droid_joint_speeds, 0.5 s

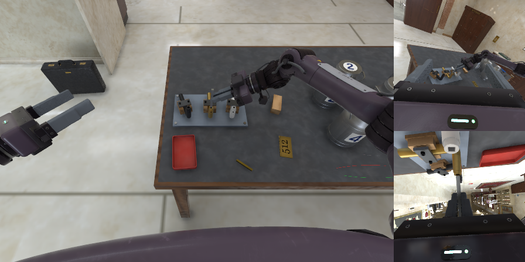R joints 63 39 -73 61 -54 38 27, 604 -112 141, 8 86 -50, -100 10 0, 7. L joints -17 21 46 141 -71 13 -101, 413 211 370, 69 -72 -7, -64 -66 40, 110. Torso joints 775. Camera 125 -6 673, 54 -5 -84, -9 -100 0

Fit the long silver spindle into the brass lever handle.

[-0.01, -0.03, -0.03, -0.07, 0.01, 0.02, -0.03, 1.00, 0.00, 0.00, 0.00, 0.00, 0.00, 0.00, 0.00, 0.00, 0.000]
